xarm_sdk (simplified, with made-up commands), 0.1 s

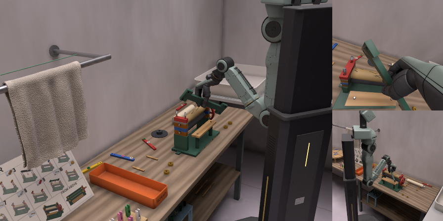R 393 204 239, -10 10 -99, 95 30 -6, 8, tips 20 43 149, 31 71 150, 9 69 151, -14 49 77. Base. Camera -1041 852 866, 88 -27 -39, -31 -95 -3
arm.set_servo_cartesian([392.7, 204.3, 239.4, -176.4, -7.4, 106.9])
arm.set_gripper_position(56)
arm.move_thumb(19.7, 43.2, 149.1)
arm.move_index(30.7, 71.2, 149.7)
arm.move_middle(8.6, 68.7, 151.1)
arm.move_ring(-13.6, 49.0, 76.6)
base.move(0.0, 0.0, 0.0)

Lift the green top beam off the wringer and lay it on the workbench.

arm.set_servo_cartesian([392.8, 204.2, 265.6, -176.4, -7.2, 106.9])
arm.set_gripper_position(0)
arm.move_thumb(20.2, 45.4, 148.4)
arm.move_index(30.6, 70.5, 149.5)
arm.move_middle(8.3, 64.4, 149.3)
arm.move_ring(-13.6, 48.9, 76.6)
base.move(0.1, 0.0, 0.0)
